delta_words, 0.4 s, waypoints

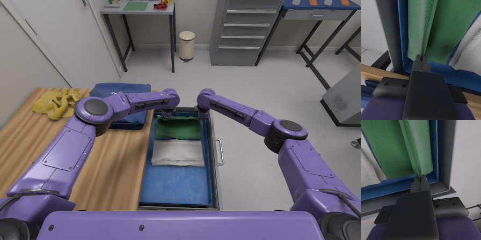R 120 706 492, 0 99 16, 2 -16 99, 6. L -88 697 490, -20 97 16, -5 16 -99, 5. Base. Head 0 56. Camera 1482, 0 83 56, 100 0 0

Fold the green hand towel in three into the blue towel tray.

R down 19 near 22 tipnear 2 open 1 L left 2 down 24 near 25 tipnear 1 ccw 1 close 5 B500500500
